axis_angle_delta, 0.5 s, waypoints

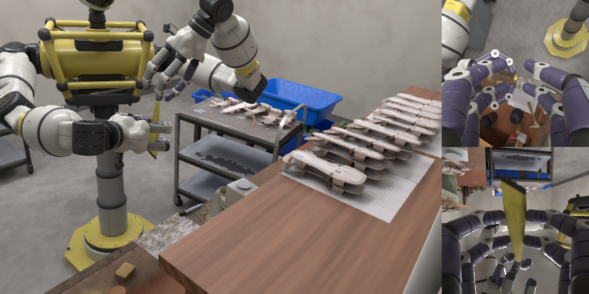R 682 159 413, -71 63 -31, -66 -75 0, 34, tips 29 -30 210, 29 30 210, -29 28 210, -29 -22 210. L 648 179 552, -10 -52 -85, -71 63 -30, 34, tips 29 30 235, 29 -30 234, -29 -30 234, -29 30 234. Camera 1826 -15 952, -83 31 -46, 31 95 7

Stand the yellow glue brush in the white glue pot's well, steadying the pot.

right position: 0.0 0.0 0.2; rotation: 0.96 0.26 -0.07 0.1; gripper: 2.0; thumb: 0.0 0.7 -0.4; index: 0.0 -0.9 -0.4; middle: 0.0 -0.8 -0.3; ring: 0.0 1.0 -0.5
left position: -0.5 -2.3 -3.7; rotation: 0.27 -0.27 -0.93 1.8; gripper: 3.4; thumb: 0.0 0.0 0.0; index: 0.0 0.0 0.0; middle: 0.0 0.0 0.0; ring: 0.0 0.0 0.0
